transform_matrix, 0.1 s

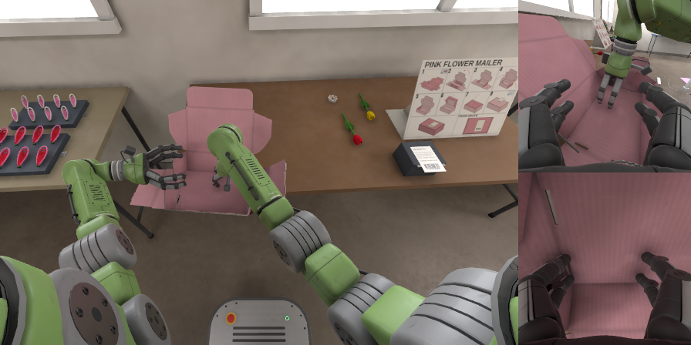R 544 88 779, 14 -1 -99, 6 100 0, 102, tips 18 -56 146, 18 61 146, -18 58 147, -18 -58 147. L 525 250 898, 27 -94 -21, -96 -28 2, 100, tips 18 58 147, 18 -58 147, -18 -58 147, -18 58 147. Base. Head 0 55. Camera 105 3 1463, 57 0 -82, 0 -100 0
right matrix: -0.988 0.064 0.142 0.544 0.064 0.998 -0.005 0.088 -0.142 0.004 -0.990 0.779; gripper: 0.102; thumb: 0.018 -0.056 0.146; index: 0.018 0.061 0.146; middle: -0.018 0.058 0.147; ring: -0.018 -0.058 0.147
left matrix: 0.079 -0.961 0.266 0.525 -0.191 -0.276 -0.942 0.250 0.978 0.024 -0.205 0.898; gripper: 0.100; thumb: 0.018 0.058 0.147; index: 0.018 -0.058 0.147; middle: -0.018 -0.058 0.147; ring: -0.018 0.058 0.147
base: 0.000 0.000 0.000
head: -0.002 0.960

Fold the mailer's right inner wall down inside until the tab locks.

right matrix: -0.989 0.045 0.141 0.548 0.045 0.999 -0.003 0.053 -0.141 0.003 -0.990 0.774; gripper: 0.100; thumb: 0.018 -0.058 0.147; index: 0.018 0.057 0.147
left matrix: 0.079 -0.961 0.266 0.526 -0.192 -0.277 -0.942 0.250 0.978 0.024 -0.206 0.898; thumb: 0.018 0.058 0.146
